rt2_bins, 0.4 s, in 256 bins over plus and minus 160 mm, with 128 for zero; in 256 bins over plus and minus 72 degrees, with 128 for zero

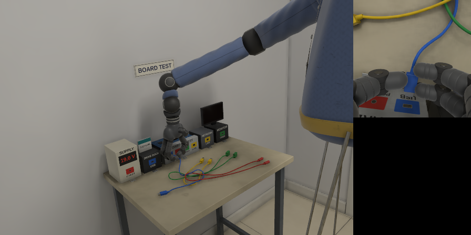R 787 -222 44, 3 0 -100, 17 98 0, 8, tips 0 -17 159, 15 11 160, -15 15 160. Base. Camera 53 648 585, 60 -74 -29, -79 -60 -10

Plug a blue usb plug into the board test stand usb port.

0 129 127 128 128 128 128 255 128 128 128 128 128 128 128 128 128 128 128 128
